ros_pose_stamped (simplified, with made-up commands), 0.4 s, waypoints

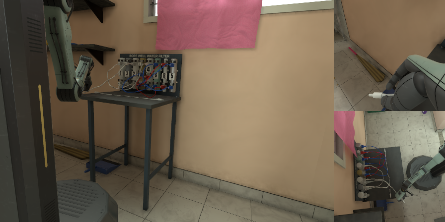R 533 286 730, -20 36 -91, 96 24 -12, 7, tips 19 38 149, 21 75 150, 8 53 89, -13 49 80. Base. Camera -565 -648 887, 95 23 -20, 24 -97 5
pose: {position: {x: 0.5334, y: 0.2858, z: 0.7302}, orientation: {x: -0.612, y: -0.762, z: -0.080, w: 0.195}}
gripper: {position: 0.0070}
thumb: {thumb_x: 0.0194, thumb_y: 0.0377, thumb_z: 0.1485}
index: {index_x: 0.0208, index_y: 0.0748, index_z: 0.1504}
middle: {middle_x: 0.0080, middle_y: 0.0528, middle_z: 0.0894}
ring: {ring_x: -0.0135, ring_y: 0.0487, ring_z: 0.0798}
base: {forward: 0.0000, left: 0.0000, turn_left: 0.000}

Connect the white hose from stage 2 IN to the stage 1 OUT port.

pose: {position: {x: 0.5281, y: 0.2949, z: 0.7173}, orientation: {x: -0.607, y: -0.787, z: -0.012, w: 0.108}}
gripper: {position: 0.0074}
thumb: {thumb_x: 0.0194, thumb_y: 0.0377, thumb_z: 0.1486}
index: {index_x: 0.0205, index_y: 0.0747, index_z: 0.1504}
middle: {middle_x: 0.0080, middle_y: 0.0527, middle_z: 0.0891}
ring: {ring_x: -0.0135, ring_y: 0.0488, ring_z: 0.0797}
base: {forward: 0.0001, left: 0.0000, turn_left: 0.000}
